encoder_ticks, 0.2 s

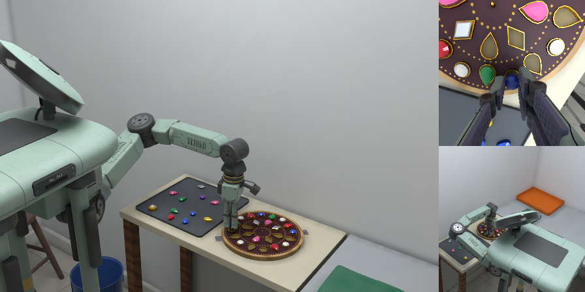R joints -10 109 83 107 70 91 -21, 542 -338 55, -1 0 -100, -98 -22 0, 18. Torso joints 545. Base. Camera -656 -950 913, 80 44 -41, 49 -87 2
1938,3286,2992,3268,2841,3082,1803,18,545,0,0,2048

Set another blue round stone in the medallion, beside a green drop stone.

1936,3282,2995,3272,2846,3076,1803,14,545,0,0,2048
